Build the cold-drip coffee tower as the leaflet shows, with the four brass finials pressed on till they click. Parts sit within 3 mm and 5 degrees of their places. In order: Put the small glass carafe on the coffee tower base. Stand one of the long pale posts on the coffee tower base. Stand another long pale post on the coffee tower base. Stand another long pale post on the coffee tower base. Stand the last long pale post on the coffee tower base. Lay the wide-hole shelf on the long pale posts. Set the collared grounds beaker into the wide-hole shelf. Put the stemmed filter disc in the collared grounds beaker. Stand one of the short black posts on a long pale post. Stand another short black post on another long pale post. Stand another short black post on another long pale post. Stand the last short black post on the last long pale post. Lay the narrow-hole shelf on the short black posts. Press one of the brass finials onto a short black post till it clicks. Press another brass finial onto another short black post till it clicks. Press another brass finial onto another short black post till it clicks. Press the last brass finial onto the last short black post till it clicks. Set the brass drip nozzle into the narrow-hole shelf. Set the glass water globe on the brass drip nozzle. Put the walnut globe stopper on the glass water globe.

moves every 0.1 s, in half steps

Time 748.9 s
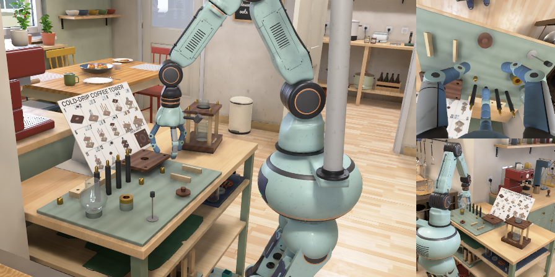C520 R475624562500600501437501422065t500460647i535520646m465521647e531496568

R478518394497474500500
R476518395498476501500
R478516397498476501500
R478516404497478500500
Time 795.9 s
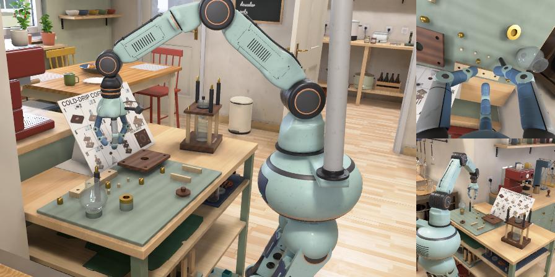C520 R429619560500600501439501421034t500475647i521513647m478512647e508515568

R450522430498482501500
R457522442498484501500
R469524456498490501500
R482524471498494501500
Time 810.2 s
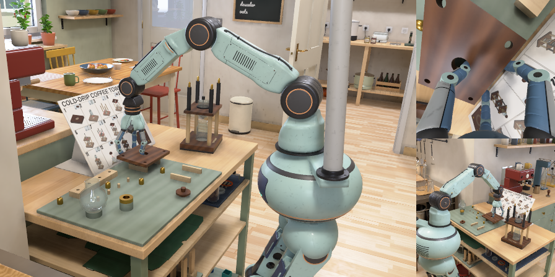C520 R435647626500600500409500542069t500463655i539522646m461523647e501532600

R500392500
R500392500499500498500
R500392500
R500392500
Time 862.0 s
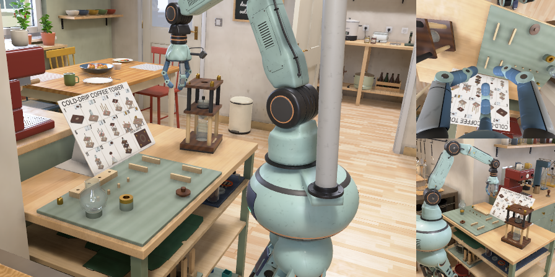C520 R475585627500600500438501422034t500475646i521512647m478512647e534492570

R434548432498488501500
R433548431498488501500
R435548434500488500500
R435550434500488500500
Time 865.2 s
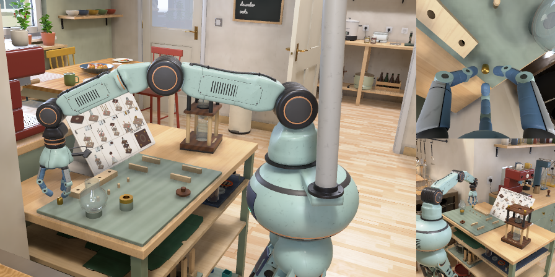C520 R393652540500600500486500401034t500475646i521512647m478512647e474559543

R498512501500498500500
R498526501
R500534500
R500532500
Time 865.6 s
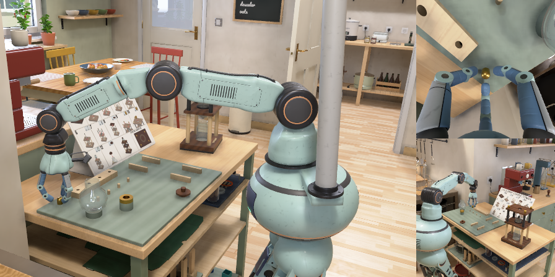C520 R393658541500600500487500401034t500475646i521512647m478512647e474562543

R500524500
R500516500
R500508500
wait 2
R500498500i500501500
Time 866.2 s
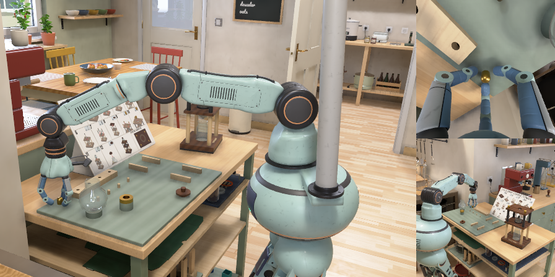C520 R393660541500600500487500401034t500475646i521512646m478512646e473565543

R500490500
R500490500
hold
hold
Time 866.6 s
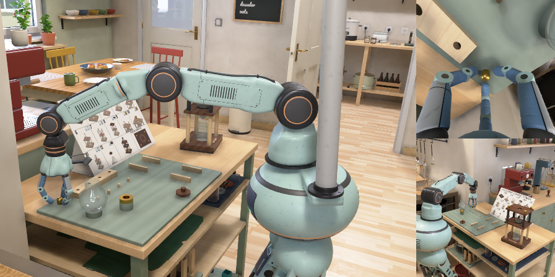C520 R393658541500600500487500401034t500475646i521513646m478512647e474563543

hold
Rt500511500i490494500m511494500
hold
Rt500511500i490494500m510494500
Rt500507497i491494495m510495495
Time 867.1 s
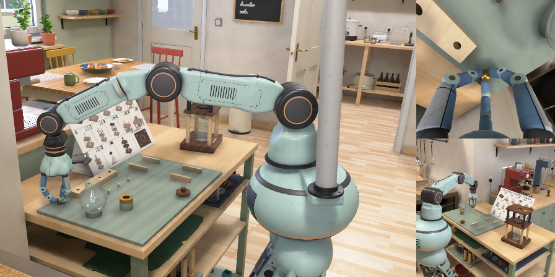C520 R393658541500600500487500401015t500485647i514508647m487508647e474563543

Rt500516491i480488486m520488486
Rt500522486i472484478m528484478
R500488500t500521488i475485482m525486481
R500470500t500522487i474484480m527485479
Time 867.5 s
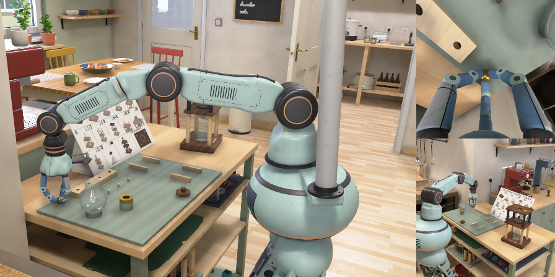C520 R393658541500600500487500401011t500486646i512508646m488506646e474563543

R507450512500502500500t500522486i473483478m528484478
R522440533502508499500t500523486i472483478
R537440555502512499500
R548448572499514498500i472482477m529484477
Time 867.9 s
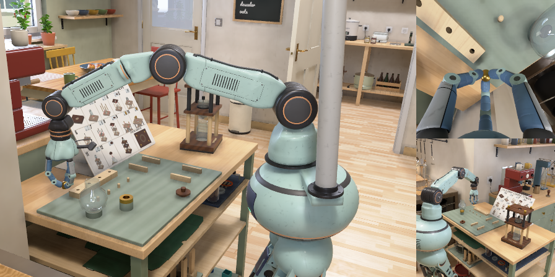C520 R397646547500600501482500402011t500487646i512508646m488506646e477549547

R555454579499516498500
R555456579500516500500
R553454581502516499500
R552456579500516497500
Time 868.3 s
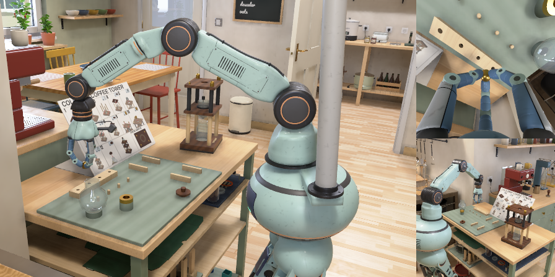C520 R408636565499600500470500405011t500487646i512508646m488506646e485532555

R552458579500518497500
R553458581500518500500
R555456579500516500500
R555456579500516497500
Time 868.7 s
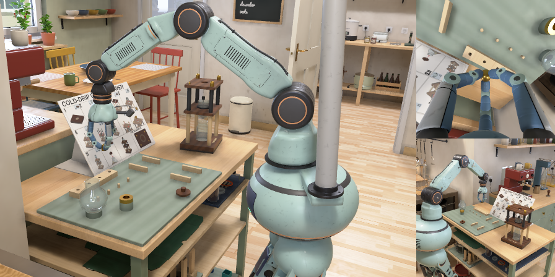C520 R420627582499600500458499409011t500487646i512508646m488506646e494520563

R552456579500516497500
R552456579502516499500
R553458578502516499500
R553458581500518500500
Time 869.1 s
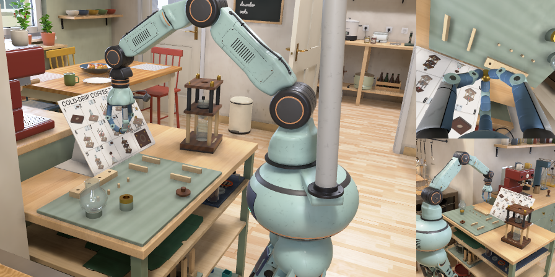C520 R431617600500600500447500415011t500487646i512508646m488506646e502513570

R553458581499518498500
R552456579500516497500
R553456581502516499500
R553456581502516499500
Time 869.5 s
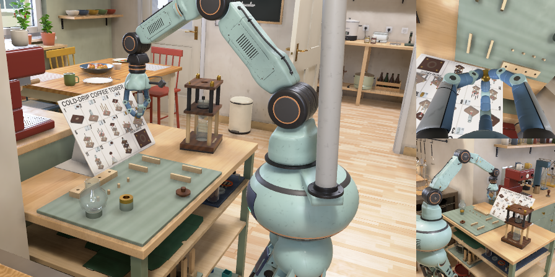C520 R443608618500600500437500423011t500487646i512508646m488506646e510508576

R555456579502516499500
R552456579500518500500
R552458579500518500500
R552458579502516499500
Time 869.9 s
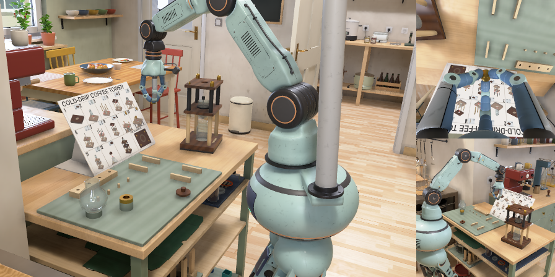C520 R454598635500600499427499431011t500487646i512508646m488506646e517506582

R553458581502516499500
R552458579500516500500
R553458581500518500500
R554460582502518499500
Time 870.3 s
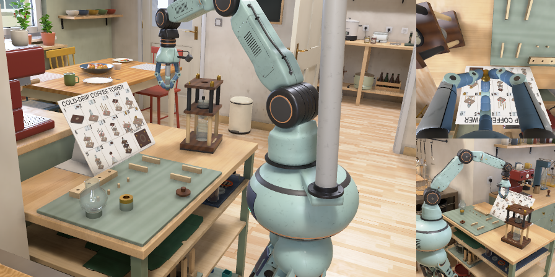C520 R466589653500600499419499441011t500487646i512508646m488506646e522507589

R554462582502516499500
R554468582500516500500t500523485i473481477m529485478
R552476579500516500500
R549482576502516499500
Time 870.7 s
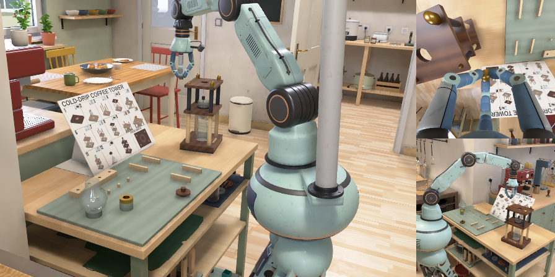C520 R478582671500600499412499452011t500487645i512508646m489507646e526511598

R539494561502514499500
R528510544500510500500t500524485i472480476m529484477
R516518526
R507520512502502499500
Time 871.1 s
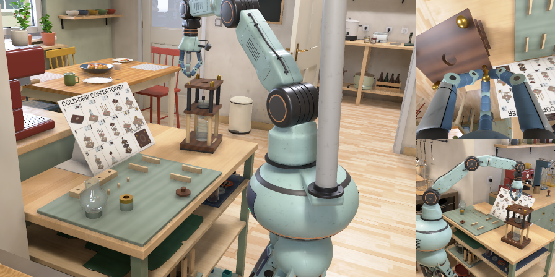C520 R484583681500600499409499458011t500487645i512507646m489507646e527516605

R501514502
R499508498
hold
hold
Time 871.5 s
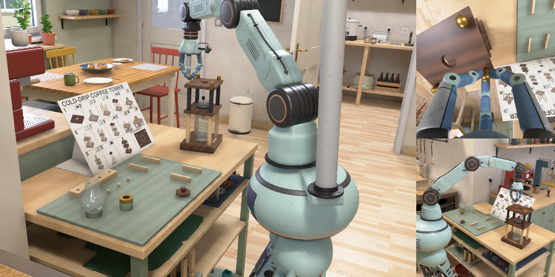C520 R485585681500600500409500459011t500487645i512507646m489507646e527516605

hold
hold
R500510500
R500520500
R500526500
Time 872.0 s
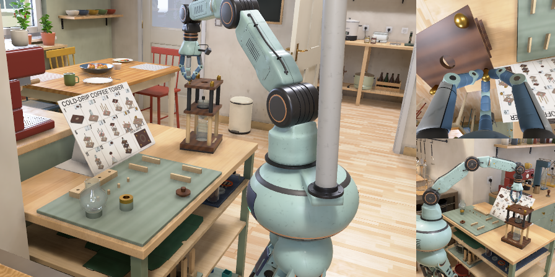C520 R485587681500600500409500459011t500487645i512507646m489507646e527517606

R500528500
R500526500
R502526499
R500526500
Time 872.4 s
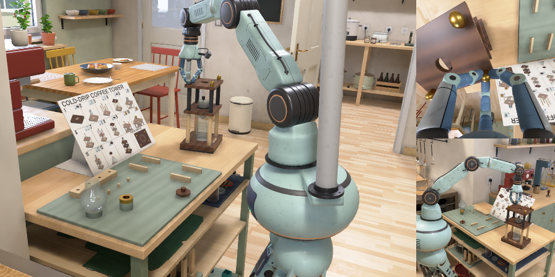C520 R485590681500600501409500459011t500487645i512507645m489507645e527517606

Ri470482476m530483476
hold
hold
R498512501
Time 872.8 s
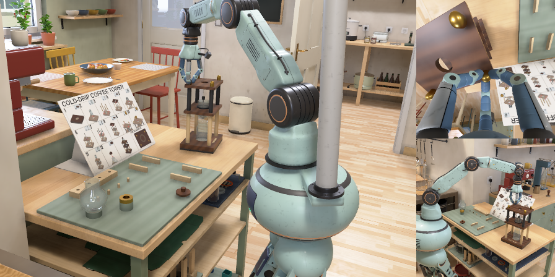C520 R485590681500600501409500459011t500487645i512508645m489506645e527517605

R498502501
R498498501
R500494500
R500492500
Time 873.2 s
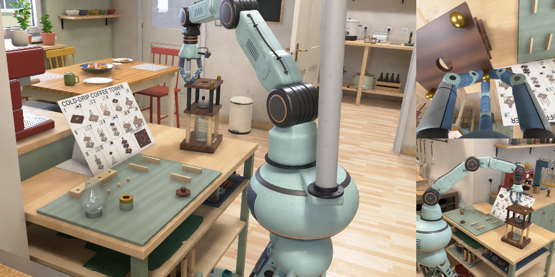C520 R485589681500600500409500459011t500487645i512508645m489506645e527517606

hold
R500496500
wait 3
R500504500
R500510500
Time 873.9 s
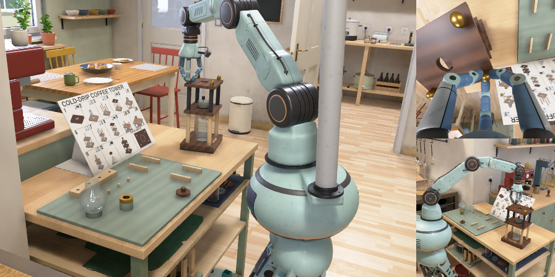C520 R484589681500600500409500459011t500487645i512508645m489506646e527517606

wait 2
Rt500518489i477485483m524487483
Rt500506497i491495495m509495495
Rt500499500i501500500m499500500
Rt500497500i502502500m498502500
Rt500496500i504502500m496502500
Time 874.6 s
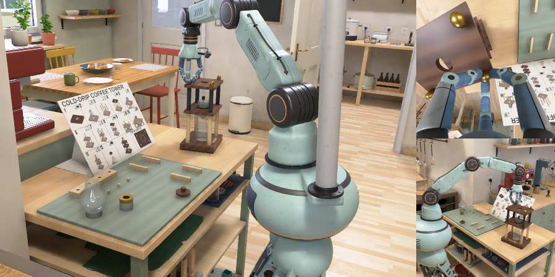C520 R484590681500600500409500459017t500484646i514509646m486508646e527517606

Rt500482500i515508500m484509500
Rt500479500i519510500m481511500
Rt500485501i515508501m486509501
Ri507504501
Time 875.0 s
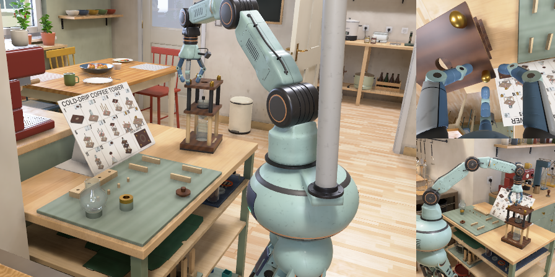C520 R485590681500600500409500459056t500464646i531518646m469518647e527517606

hold
R502498499
R499482496
R497468487500498500500
R487474456500494500500
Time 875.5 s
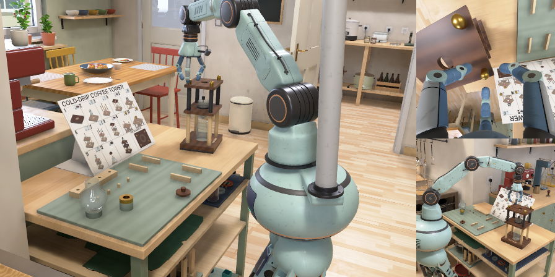C520 R484586680500600500409500458058t500463647i532519647m468519647e527515604

R479492424500492500500
R474502405500490500500
R472510399500488500500
R473518401497488500500
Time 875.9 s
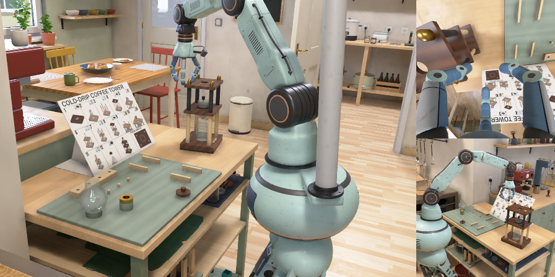C520 R479586661500600501413500452058t500463647i532519647m468519647e528505591

R473526403497488500500
R472532406500490500500
R474536405500490500500
R475542407498490501500
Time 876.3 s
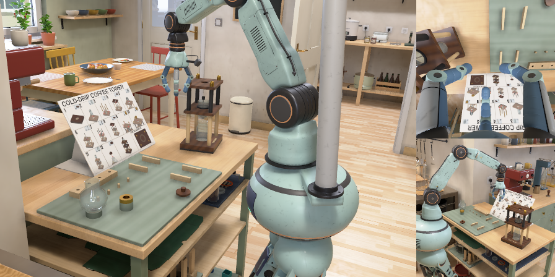C520 R473593640500600501417501445058t500463647i532519647m468519647e528498579

R475544409497490500500
R473544411499490498500
R473544411500490500500
R476544411498490501500
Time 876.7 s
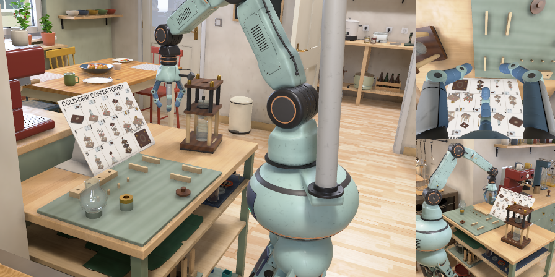C520 R468603620501600501421501438058t500463647i532519647m468519647e526496572

R476544411498488501500
R475546409498488501500
R475546409498490501500
R475546409500490500500
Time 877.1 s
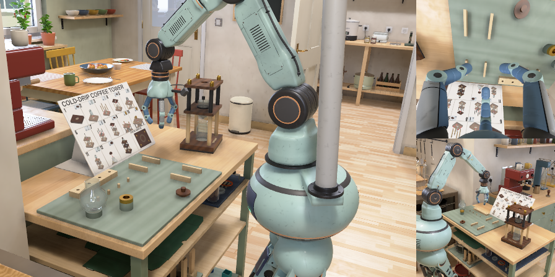C520 R462613600500600500427500432058t500463647i532519647m468519647e522497566

R476544411500490500500
R475544409498490501500
R475544409498490501500
R476544411497490500500
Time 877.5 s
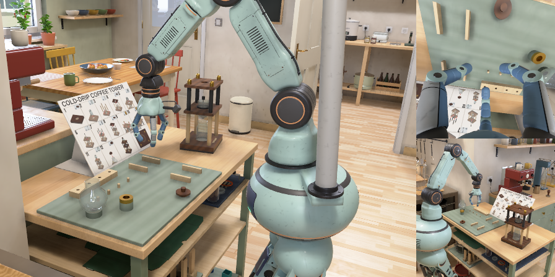C520 R457623580500600501432501427058t500463647i532519647m468519647e516499560

R473544411497490500500
R473544411498490501500
R475544409498490501500
R476546411498488501500
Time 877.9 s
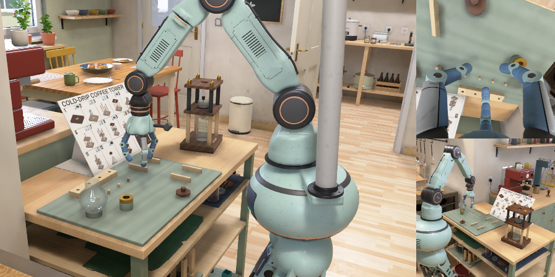C520 R452632561501600500438501422058t500463647i532519647m468519647e508504552

R475544412498490501500
R477540418500492500500
R479536427500492500500
R484534446498492501500
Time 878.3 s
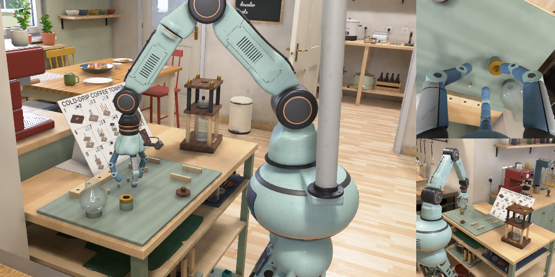C520 R447641543501600501443501418058t500463647i532519647m468519647e500510544

R489532465
R496526483498498501500
R498520494
hold
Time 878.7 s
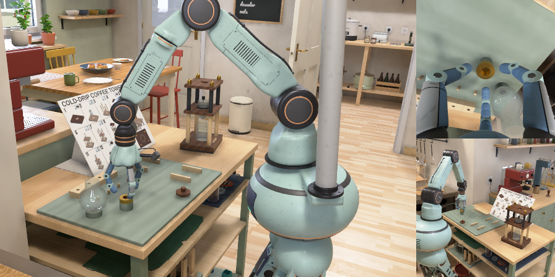C520 R445647538500600500445500416058t500463647i532519647m468519647e496514542

R500504500
hold
hold
hold
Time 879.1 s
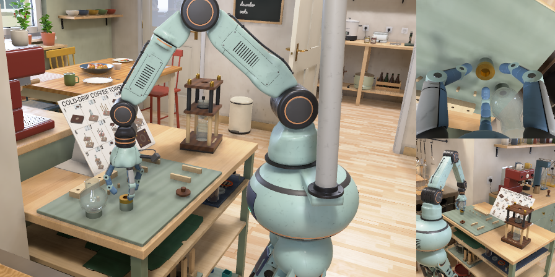C520 R445648538500600500445500416058t500463647i532519647m468519647e496515542

R498514501
R497526503
R496526501
R498518501
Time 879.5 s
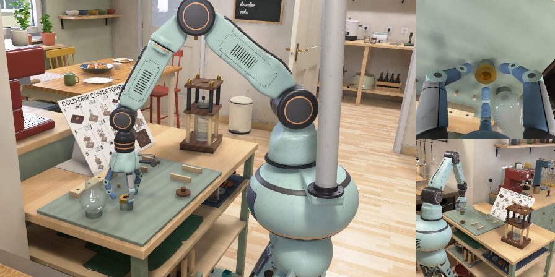C520 R444653538500600500445500416058t500463647i532519647m468519647e494517542

R500510500
hold
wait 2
Rt500505500i496497500m505497500
hold
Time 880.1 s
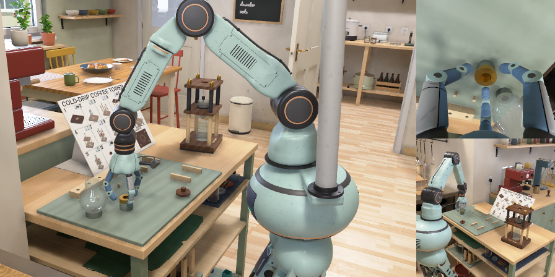C520 R445653538500600500445500416056t500465647i531518647m469518647e493518542

Rt500505500i495497500m505497500
Rt500505500i495497500m505497500
Rt500505500i495497500m505497500
Rt500505500i495497500m505497500
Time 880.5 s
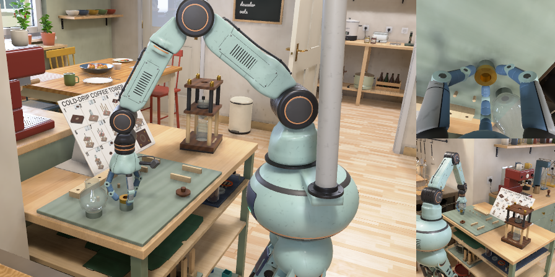C520 R445653538500600500445500416041t500472647i525515647m476514647e493518542

Rt500505500i495497500m505497500
Rt500501500i499500500m505497500
R500500500t500506498i492495497m508495497
Rt500517493i479487489m520488489
Rt500521490i474485485m525485484
Rm524486485
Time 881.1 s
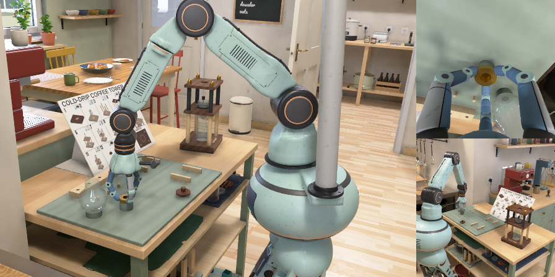C520 R445653538500600500445500416034t500475647i522512646m479512647e493518542

R500488500
R500468500
R505448509500502500500
R512430527500506500500
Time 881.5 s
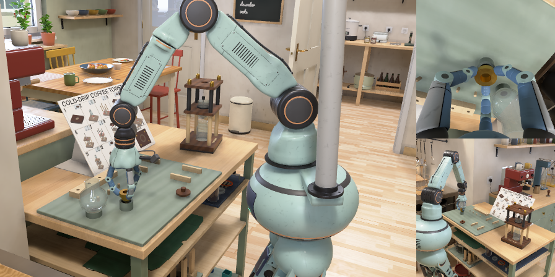C520 R445647538500600500445500417034t500475646i522512646m479513647e497514542

R518426550500512500500t500521490i472485484m527484483
R526438572500516500500t500524488i469484481m530482480
R530450587500518500500t500526486i467482478m532480477
R532454590500518497500
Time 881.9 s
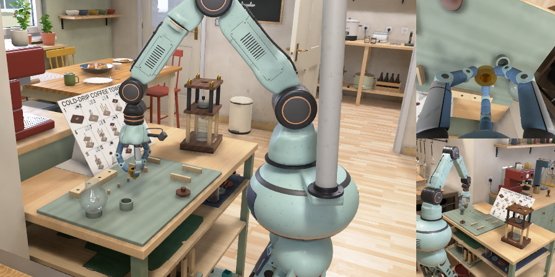C520 R450634553499600500436499423033t500476646i522512646m479512646e507504549

R534452589500520497500
R531452588502520499500
R533454587502518499500
R532454590502518499500
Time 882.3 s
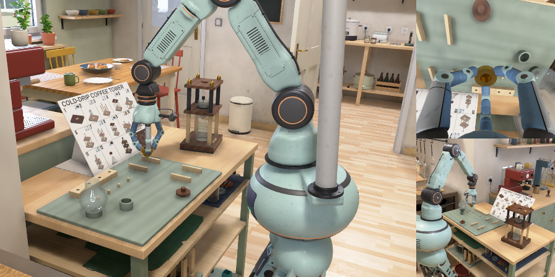C520 R457623573500600499426500433033t500476646i522512646m479512646e516498557

R531454588502520499500
R532452590502520499500
R533454587500518500500
R532452590500518500500
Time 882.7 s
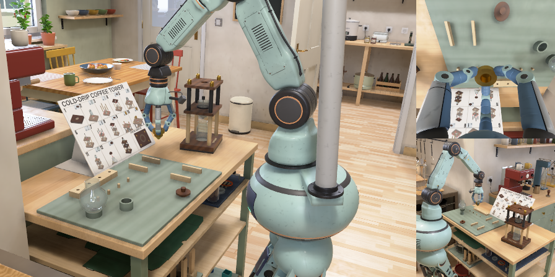C520 R464613592500600499417499445033t500476646i522512646m479512646e524495562

R530452590502520499500
R531454588502520499500
R532454590502520499500
R532452590502518499500
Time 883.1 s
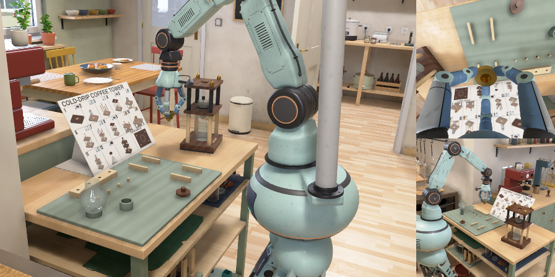C520 R471603612500600499409500458033t500476646i522512646m479512646e529493567

R531452588502518499500
R531454588502520499500
R531454588502520499500
R531454588502518499500t500525487i467483478m533480476
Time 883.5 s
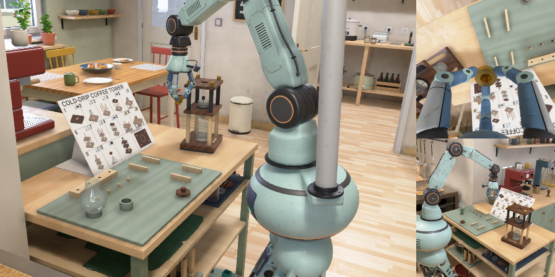C520 R478593631500600499404500471033t500476646i522512646m479512646e532494573

R532456590503518500500
R532456590501520502500
R532458593500520500500
R533466594502520499500
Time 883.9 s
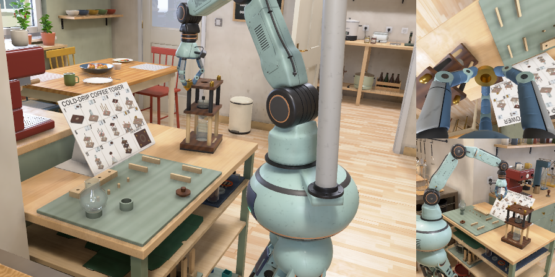C520 R485583651500600499401500485033t500476646i522513646m479512646e533497583

R535474596502520499500
R536480597502522499500
R534486599500522500500
R534490599500520500500
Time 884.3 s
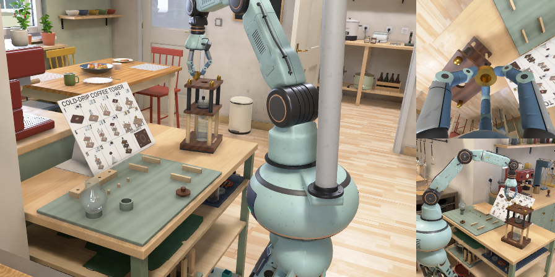C520 R492578673500600499400500501033t500476646i522513646m479512646e533506597

R533494594503520500500
R530494584503518500500
R525500568502514499500
R517512549502510499500
